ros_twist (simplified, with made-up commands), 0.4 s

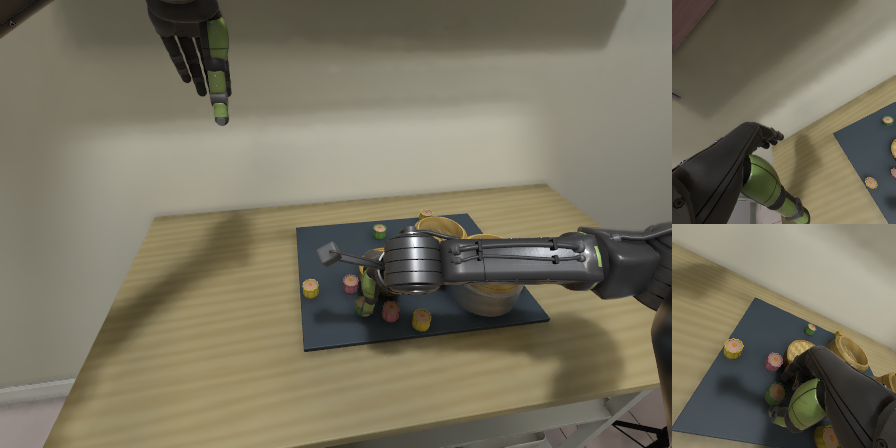R 468 -179 50, 5 16 -99, 94 -34 -1, 23, tips 15 20 124, 15 73 125, 6 43 74, -10 40 66, -22 40 59. L 566 5 388, 0 0 -100, -100 0 0, 96, tips 15 12 123, 21 -106 124, 4 -106 125, -13 -107 122, -28 -104 102. Base. Camera 107 -25 517, 77 -21 -61, -26 -96 0

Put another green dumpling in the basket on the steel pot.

right_twist: {linear: {x: 0.001, y: -0.001, z: -0.023}, angular: {x: 0.01, y: -0.01, z: 0.00}}
right_gripper: {position: 0.013}
right_thumb: {thumb_x: 0.000, thumb_y: 0.009, thumb_z: 0.000}
right_index: {index_x: 0.000, index_y: -0.006, index_z: 0.000}
right_middle: {middle_x: 0.000, middle_y: 0.000, middle_z: 0.000}
right_ring: {ring_x: 0.000, ring_y: 0.000, ring_z: 0.000}
right_little: {little_x: 0.000, little_y: 0.000, little_z: 0.000}
left_twist: {linear: {x: 0.000, y: 0.000, z: 0.000}, angular: {x: 0.00, y: 0.00, z: 0.00}}
left_gripper: {position: 0.096}
left_thumb: {thumb_x: 0.000, thumb_y: 0.000, thumb_z: 0.000}
left_index: {index_x: 0.000, index_y: 0.000, index_z: 0.000}
left_middle: {middle_x: 0.000, middle_y: 0.000, middle_z: 0.000}
left_ring: {ring_x: 0.000, ring_y: 0.000, ring_z: 0.000}
left_little: {little_x: 0.000, little_y: 0.000, little_z: 0.000}
cmd_vel: {linear: {x: 0.000, y: 0.000}, angular: {z: 0.000}}
